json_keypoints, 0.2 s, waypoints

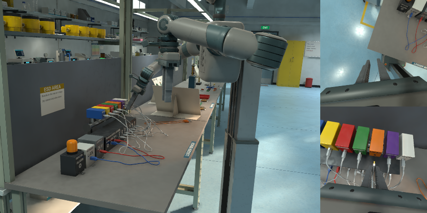R 536 -329 1003, 45 -14 -88, -29 -96 0, 13. L 333 497 1219, 0 0 -100, 20 -98 0, 27. Base. Camera 392 1532 1405, -3 -98 -21, -100 3 4
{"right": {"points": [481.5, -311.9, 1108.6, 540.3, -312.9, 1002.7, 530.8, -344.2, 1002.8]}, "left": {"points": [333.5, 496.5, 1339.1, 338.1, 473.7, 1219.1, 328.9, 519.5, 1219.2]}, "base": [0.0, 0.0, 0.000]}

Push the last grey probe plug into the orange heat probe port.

{"right": {"points": [489.0, -314.2, 1108.9, 545.9, -321.3, 1003.0, 540.1, -340.6, 1003.1]}, "left": {"points": [333.5, 496.3, 1339.2, 338.0, 473.6, 1219.2, 328.8, 519.4, 1219.3]}}
